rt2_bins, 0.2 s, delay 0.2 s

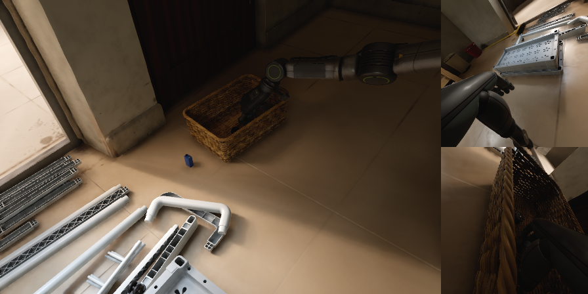R 673 -730 8, -11 -16 -98, 98 15 -13, 15, tips 20 33 128, 20 81 128, 8 51 86, -12 48 73, -26 47 66. L 593 264 229, 0 0 -100, -100 0 0, 114, tips 18 13 147, 25 -124 148, 5 -125 149, -15 -125 145, -33 -123 122. Camera 785 284 870, 3 -72 -69, -99 6 -10

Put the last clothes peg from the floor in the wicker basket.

0 127 129 160 128 128 128 188 127 122 130 128 130 129 128 128 128 128 129 129 128 128 128 128 128 128 128 128 128 0 128 128 128 128 128 128 128 128 128 128 128 128 128 128 128
